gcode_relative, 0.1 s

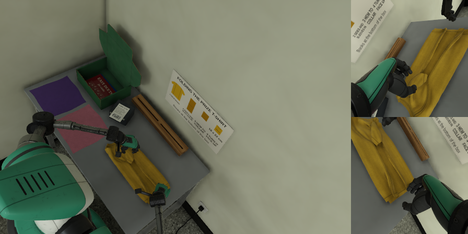R 446 -138 80, -7 -7 -100, 87 48 -9, 34, tips 15 22 124, 21 71 125, 4 71 125, -13 72 121, -28 74 109. L 472 146 107, -6 5 -100, -88 47 8, 35, tips 15 -22 124, 21 -72 125, 4 -72 125, -13 -72 122, -27 -74 109. Base. Camera 7 -356 1534, 48 30 -82, 74 -64 19

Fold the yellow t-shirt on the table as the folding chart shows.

T1 G91 G1 X-2.3 Y-1.5 Z0.2 A0.1 B-0.9 C3.0 S34.2
T2 G91 G1 X6.3 Y-9.0 Z1.0 A0.0 B-0.4 C-2.6 S34.7
